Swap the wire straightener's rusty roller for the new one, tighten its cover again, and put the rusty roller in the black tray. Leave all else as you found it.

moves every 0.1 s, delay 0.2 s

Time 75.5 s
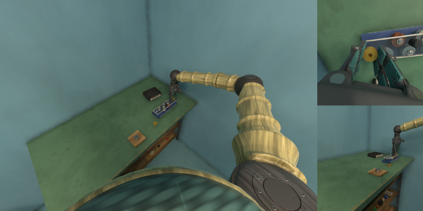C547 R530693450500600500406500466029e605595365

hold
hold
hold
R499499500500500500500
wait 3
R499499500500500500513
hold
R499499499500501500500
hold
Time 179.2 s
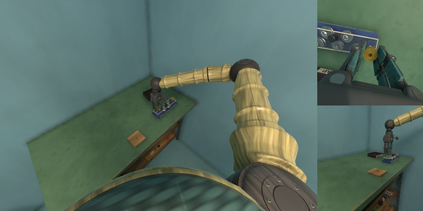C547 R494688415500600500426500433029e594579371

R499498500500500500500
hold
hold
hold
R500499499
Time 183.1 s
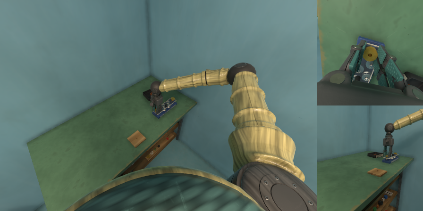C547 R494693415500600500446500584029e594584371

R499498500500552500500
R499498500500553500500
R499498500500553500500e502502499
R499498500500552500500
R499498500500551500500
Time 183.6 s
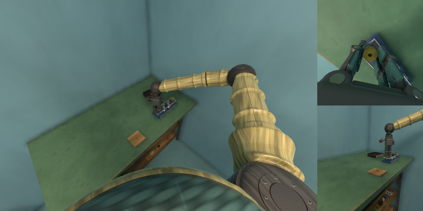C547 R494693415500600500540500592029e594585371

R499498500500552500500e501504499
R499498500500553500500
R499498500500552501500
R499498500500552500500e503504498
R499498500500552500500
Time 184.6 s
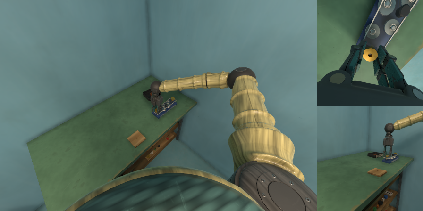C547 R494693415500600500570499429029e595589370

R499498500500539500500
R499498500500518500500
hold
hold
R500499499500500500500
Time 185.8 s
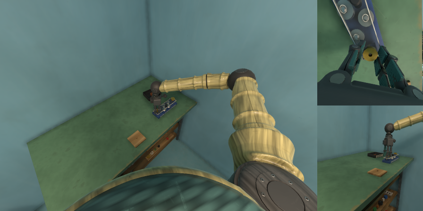C547 R494693415500600500512500401043e596589370

R500499499500497500500
R499498500500481500500
R499498500500463500500
R499499499500453500500
R500500499500450500500e500499500
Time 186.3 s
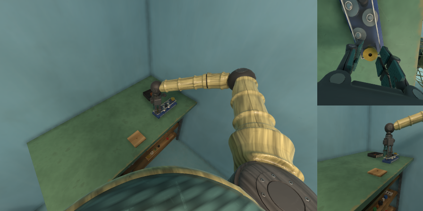C547 R494692415500600500540500408042e596588370

R500500500501449500500
R500500500501448500500
R499499500500448500500
R499499500500448500500e499498500
R500499500500448500500
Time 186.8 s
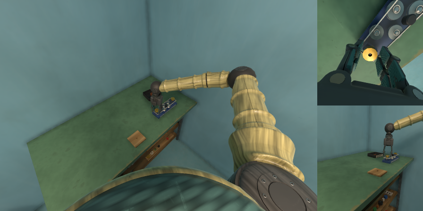C547 R494693415500600500598500480042e595586371

R501500499500448500500
R500499499500448500500e499498500
R499499499500448500500
R499499500500448500500
R499499500500449500500
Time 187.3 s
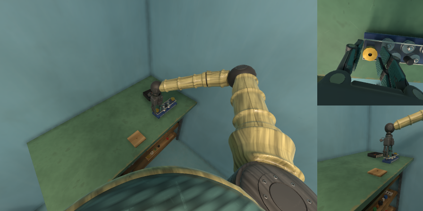C547 R494692415500600500571500570042e595585371

R500500500501449500500e500499500
R500500499501448500500
R500500499500448500500
R499499500500448500500e498498501
R499499500500448500500
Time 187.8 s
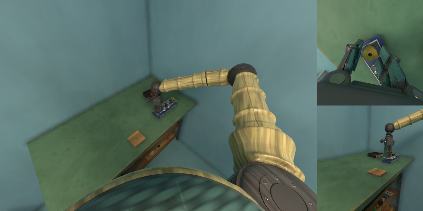C547 R494692415500600500481500598042e594583372

R499499500500448500500
R500499500500448500500e499499500
R500500499501448499500
R500500499501448500500
R499499500500448500500
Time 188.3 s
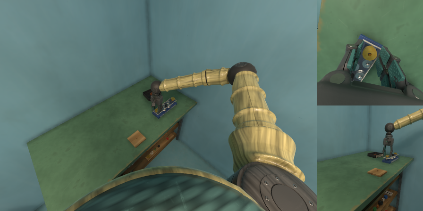C547 R494692415500600500408500539042e593582372

R499499500500448500500e499500500
R499500499500448500500
R500500499500448500500
R500499500501458500500
R500500499501479500500
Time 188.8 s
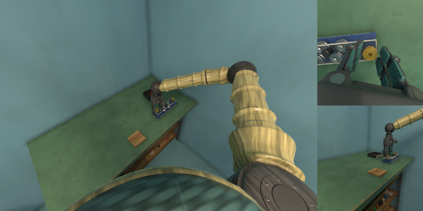C547 R494692415499600500416499446042e593580372

hold
R499499500
R499499500500500499476
hold
hold
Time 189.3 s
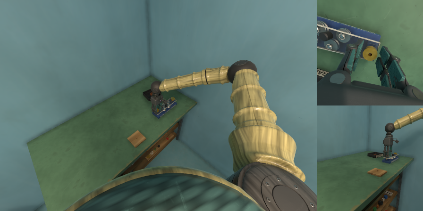C547 R494692415500600500428500431040e592580372

hold
R500500500500510501500e502504499
R499500500500531501500
R499500500500546500500
R499500500499551500500e501504499
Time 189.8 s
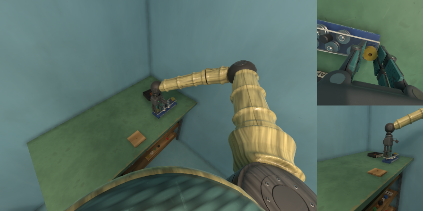C547 R494692415500600500415500447029e593581372

R499500500500552500500
R500500500500552500500
R499500500500552501500e502503499
R499500500500552500500
R499500500500552500500
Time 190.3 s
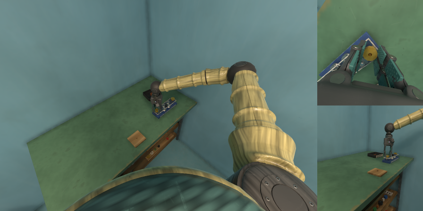C547 R494692415500600500408500540029e593582372

R499500500500552501500e503504498
R499500500500552501500
R499500500500552500500
R499500500500552500500e502503499
R499500499500552500500
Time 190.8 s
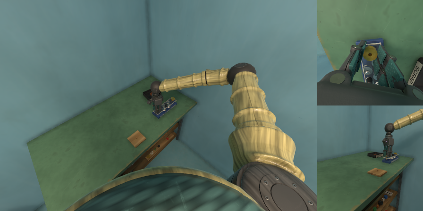C547 R494692415501600500482500598029e593583372

R499500499500552500500e503505498
R499500499500552500500
R499500499500552500500
R499500499500551500500e502503499
R499500499500552500500
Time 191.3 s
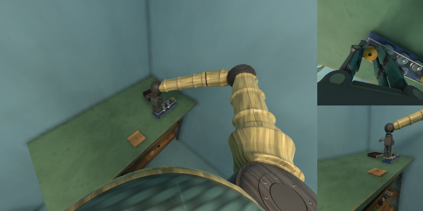C547 R494693415500600500572500570029e594585371

R500500499500552500500
R499500499500552500500e503505498
R499500499500552500500
R499500499500552500500
R499500499500552500500e502503499
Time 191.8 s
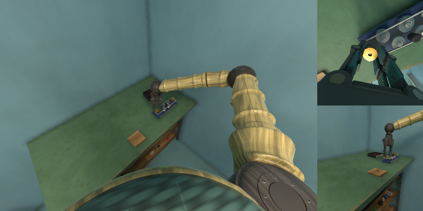C547 R494693415500600500598500480029e595587371

R499500499500552500500
R499500499500552500500e502505498
R499500499500552500500
R499500499500547500500
R499500499500528500500
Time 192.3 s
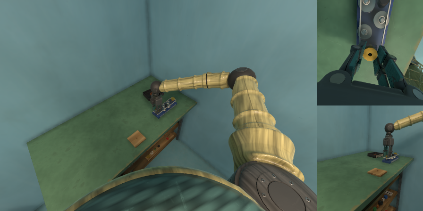C547 R494693415500600500538500407029e596589370

hold
hold
R500500499500500500512
hold
hold
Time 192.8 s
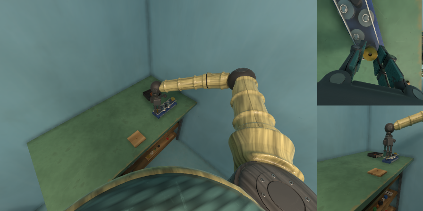C547 R494693415500600500513500401036e596589370

R499499500
hold
R500499500500486500500
R500500499500465500500e501500499
R500500499500453500500
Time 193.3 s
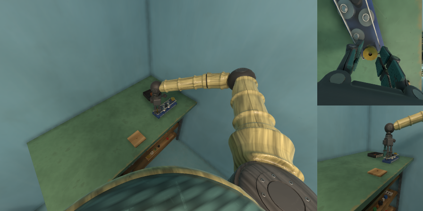C547 R494693415500600500522500402042e596588370

R500500500500449500500
R499499500500448500500e499496501
R499499500500448500500
R500499500500448500500
R500499500501448500500e500498500
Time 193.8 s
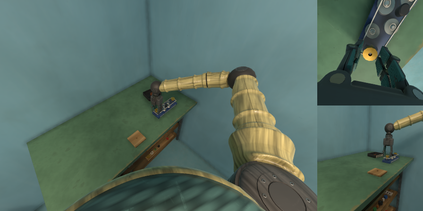C547 R494692415500600499592500460042e595586371

R500500499500448500500
R500500499500448500500
R499500500500449500500
R499500500500448500500e499499500
R499499500500448500500
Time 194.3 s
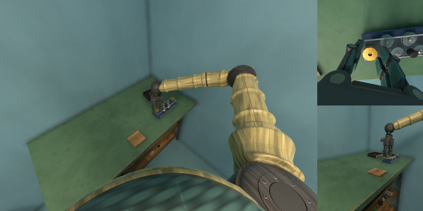C547 R494693415500600500585500553042e594585371

R500499499500449500500
R500499500500448500500
R499500500500447500500e500499500
R499500499501448500500
R500500499501448500500
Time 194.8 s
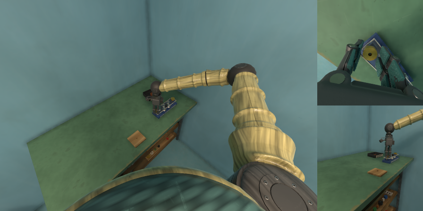C547 R494693415500600500503500600042e594584372

R500499500500449500500e499498500
R499499500500448500500
R499500500500448500500
R499499500500448500500e498497501
R500499499500449499500
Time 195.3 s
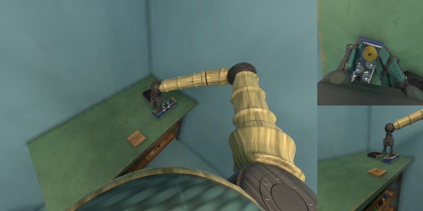C547 R494693415500600500419500558042e593582372

R500500499500449500500e500499500
R499500500500448500500
R500500500501448500500
R499499500501448500500e500499500
R500500499500456500500
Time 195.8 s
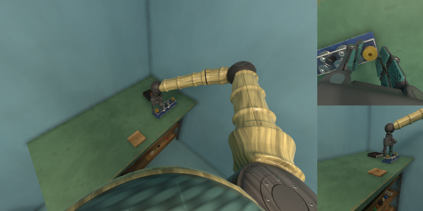C547 R494693415500600500406500465042e593581372

R500500499500477500500
R500499500500493500500
hold
R499499499500500500476
R499500499
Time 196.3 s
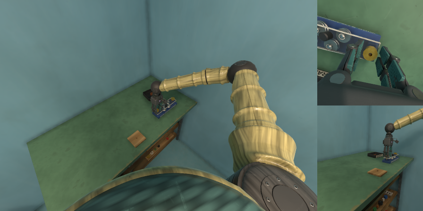C547 R494692415499600500428500431042e593580372

hold
hold
R500500499500509500500
R500500499500528500500
R500500499500545500500e501503499
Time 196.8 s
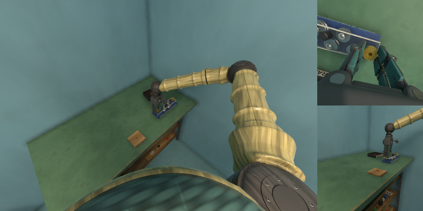C547 R494692415499600500425500434031e593580372

R500500499500552500500
R500500499499552500500
R500500499499552500500e500503500
R499500499500552500500
R499500499500552500500e501505499
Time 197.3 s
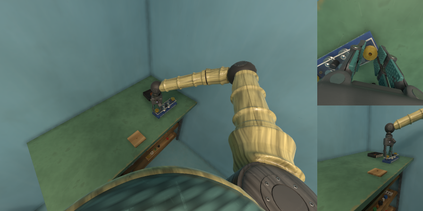C547 R494692415500600500402500519031e593581372

R499500499499552500500
R499500499500552500500
R499500499500553500500
R499500499500552500500e502504499
R499500499500552501500
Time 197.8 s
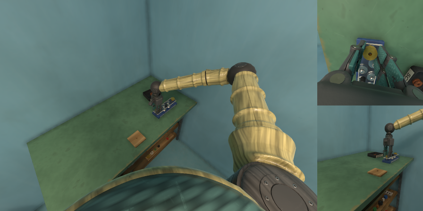C547 R495693415500600500462500592031e593582372

R499500499500552501500
R499500499500552500500e501505499
R498500499500552500500
R498500499500552501500
R498500500500552501500
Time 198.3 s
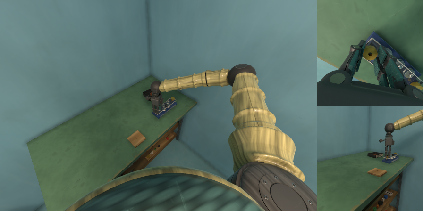C547 R495693415501600500555499584031e594585371

R499500500500552500500e502504499
R499500500500552500500
R499500500500552501500
R499500500500552501500e502505498
R499500500500552501500
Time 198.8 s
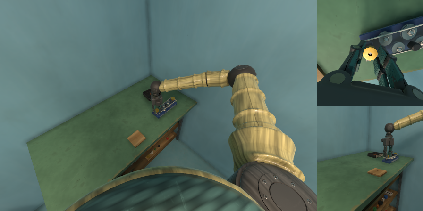C547 R494692415501600500600499501031e595585371

R499500500500552501500
R499500500500552501500e502505498
R500500500500552501500
R500500500500552501500
R500500500500549500500e502505498
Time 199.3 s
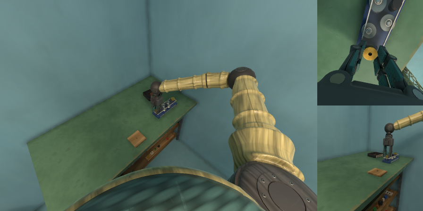C547 R494693415500600500557500418031e595588370

R500500500500530500500
R500500500500511500500
hold
hold
R500500499500500500511
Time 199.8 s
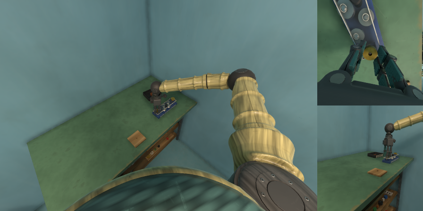C547 R494693415500600500513500401031e596589370

hold
hold
hold
R499499500500496500500
R500499500500478500500
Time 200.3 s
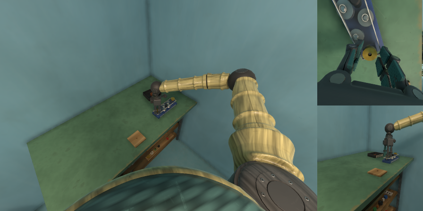C547 R494693415500600500513500401042e596589370

R500500500500459500500
R499500499500450500500
R499499499501448500500e499498500
R500499500501448500500
R500500500500448500500
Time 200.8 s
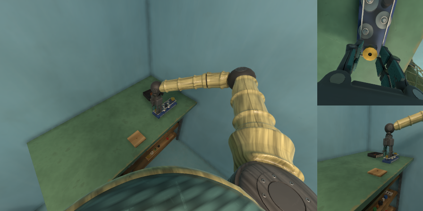C547 R494693415500600500575500433042e595588370

R499500500500448500500e498498501
R499499500500448500500
R500499499500449500500
R500499500501448500500e499498500
R500500499500448500500
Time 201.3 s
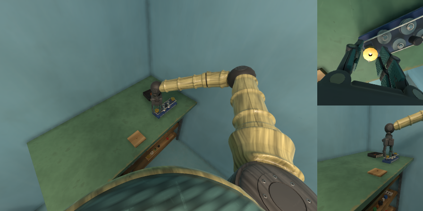C547 R494693415500600500597500525042e595586371

R500500500500449500500
R499500500500449500500
R499499500500448500500e499499500
R500499499501448500500
R500500499501448500500
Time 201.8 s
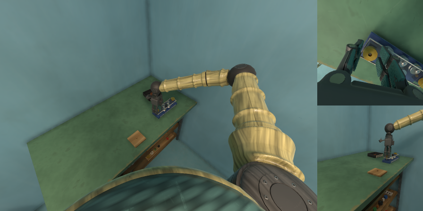C547 R494693415500600500534500594042e594584371

R499500500500448500500
R499500500500448499500e500499500
R500499500500448499500
R500499499500448500500
R499499500500448500500
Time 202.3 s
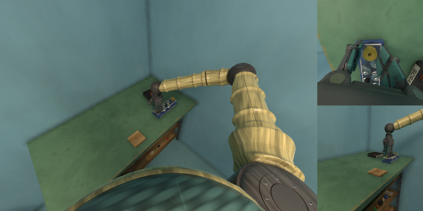C547 R495693415500600500441500580042e594583372

R499500500500448500500e499499500
R499500500500448500500
R500500499500448500500
R500499500501448500500
R499499500501448500500e500500500
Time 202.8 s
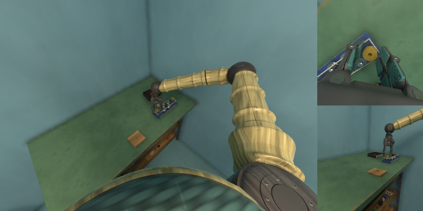C547 R494693415500600500400500496042e593581372

R499500499500449500500
R500500499500464500500
R500500500500484500500
hold
R500499499500500500476
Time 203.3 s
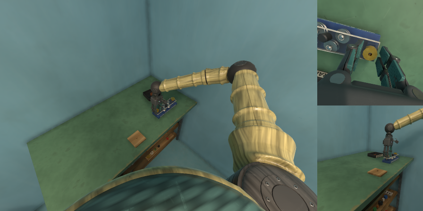C547 R494693415499600500428500431042e593581372

hold
hold
R499500500
R499500500500501499500
R499500500500516500500
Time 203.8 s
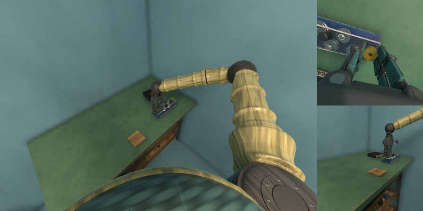C547 R494693415499600500428500431030e593580372

R499500500500537500500
R499500500500549500500e501504499
R499500500500552500500
R499500500500552500500
R499500500500552500500e501504499
